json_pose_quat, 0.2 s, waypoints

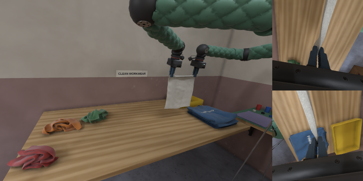R 662 51 397, 13 -1 -99, 99 -1 13, 6. L 660 301 399, 13 0 -99, -99 0 -13, 6. Base. Camera -76 928 531, 87 -40 -28, -40 -91 7
{"right": {"position": [0.662, 0.051, 0.397], "rotation": [0.049, 0.708, 0.703, 0.044], "gripper": 0.006}, "left": {"position": [0.660, 0.301, 0.399], "rotation": [0.048, -0.704, 0.707, -0.047], "gripper": 0.006}, "base": [0.000, 0.000, 0.000]}

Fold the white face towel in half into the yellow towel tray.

{"right": {"position": [0.662, 0.052, 0.397], "rotation": [0.050, 0.708, 0.703, 0.043], "gripper": 0.007}, "left": {"position": [0.660, 0.303, 0.399], "rotation": [0.048, -0.704, 0.707, -0.048], "gripper": 0.007}}
